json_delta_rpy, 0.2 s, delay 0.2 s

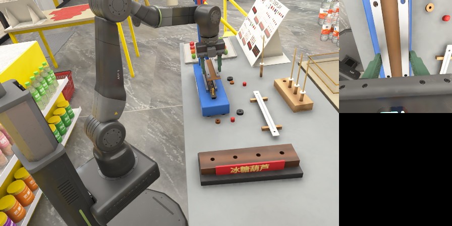R 547 -114 134, 0 0 -100, 72 -69 0, 55. Base. Camera -206 -726 664, 50 63 -60, 70 -70 -15

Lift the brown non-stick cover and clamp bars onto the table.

{"arm": {"position": {"x": 11.3, "y": -36.1, "z": -18.4}, "grip": 0.41}}
